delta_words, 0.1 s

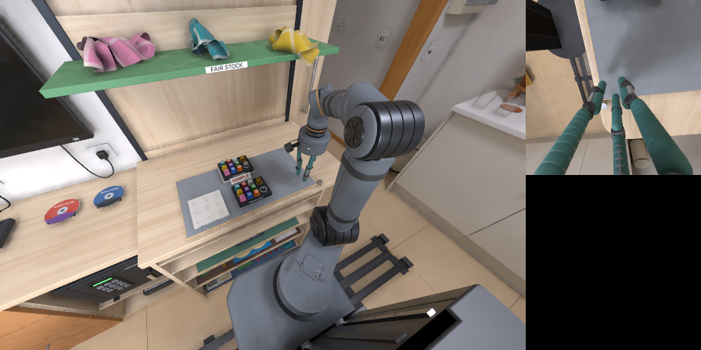R 164 520 478, -1 100 0, -89 -1 46, 29. Base. Head -24 48. Camera 581, 0 74 67, 100 0 0

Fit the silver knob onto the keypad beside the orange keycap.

R right 49 down 7 away 5 tipaway 0 B500500500
